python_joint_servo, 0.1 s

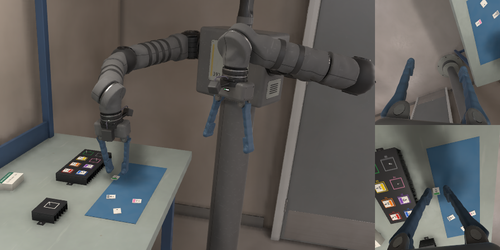R joints 84 9 -93 56 -121 106 -13, 621 -41 885, -12 1 -99, -45 89 6, 32. L joints 95 53 -82 99 139 -126 86, 529 296 1058, 0 0 -100, -11 -99 0, 124. Camera 1306 779 1404, -74 -59 -32, -64 77 6
right.servo_j([1.460, 0.150, -1.624, 0.973, -2.117, 1.853, -0.232])
right.gripper.move(0.032)
left.servo_j([1.656, 0.922, -1.434, 1.735, 2.433, -2.201, 1.495])
left.gripper.move(0.124)

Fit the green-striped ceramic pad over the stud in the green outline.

right.servo_j([1.454, 0.150, -1.623, 0.972, -2.119, 1.846, -0.227])
